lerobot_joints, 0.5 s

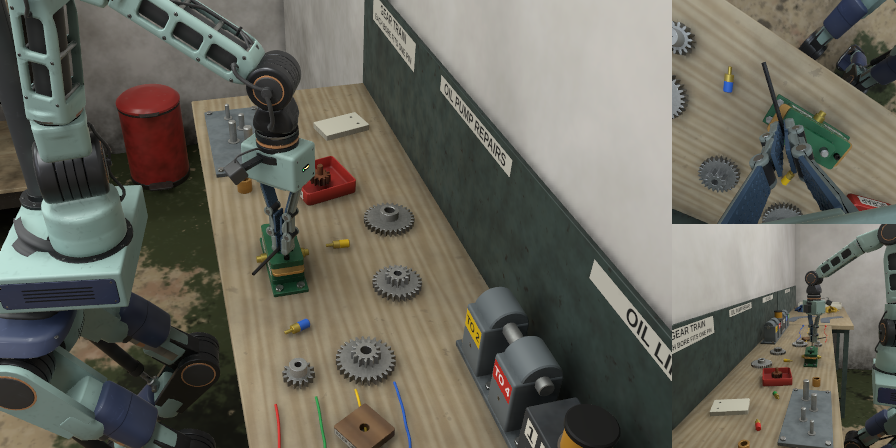R joints -104 -5 -121 119 -6 58 110, 374 -125 98, 0 0 -100, -82 57 0, 4. Torso joints 252. Base. Camera 387 -1051 814, 6 80 -60, 100 -8 0
{"j1.pos": -104.2, "j2.pos": -5.1, "j3.pos": -121.5, "j4.pos": 119.2, "j5.pos": -5.5, "j6.pos": 58.3, "j7.pos": 110.2, "grip.pos": 3, "t1.pos": 251.7, "forward.pos": 0.0, "left.pos": 0.0, "turn_left.pos": 0.0}

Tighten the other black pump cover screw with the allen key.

{"j1.pos": -104.6, "j2.pos": -5.0, "j3.pos": -121.6, "j4.pos": 119.3, "j5.pos": -5.4, "j6.pos": 58.5, "j7.pos": 121.8, "grip.pos": 0, "t1.pos": 251.8, "forward.pos": 0.0, "left.pos": 0.1, "turn_left.pos": 0.0}
